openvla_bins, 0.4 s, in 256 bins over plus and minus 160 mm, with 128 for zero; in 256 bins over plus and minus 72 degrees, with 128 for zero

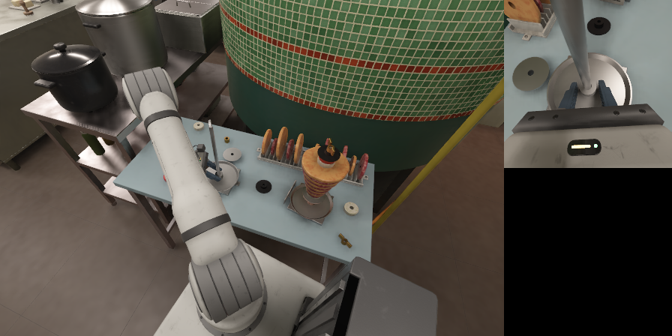R -141 25 984, 71 45 54, -1 77 -63, 40. Base. Head -61 50. Camera 1587, 0 -64 -77

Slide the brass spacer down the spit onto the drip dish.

122 124 124 128 128 128 95 128 128 128 128 128
